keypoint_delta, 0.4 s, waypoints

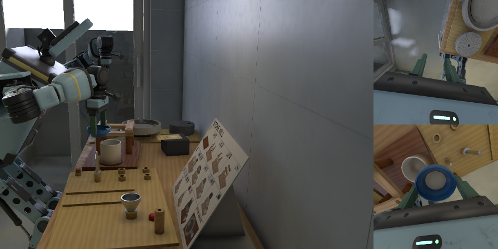R -337 378 1405, -1 100 -1, -13 -1 -99, 90. L -444 277 2078, 0 100 1, 10 1 -99, 44. Base. Camera 1358, 1 24 97, 100 -3 0

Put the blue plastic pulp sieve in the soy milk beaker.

R533528552499499492501501511 L500500500 B500500500
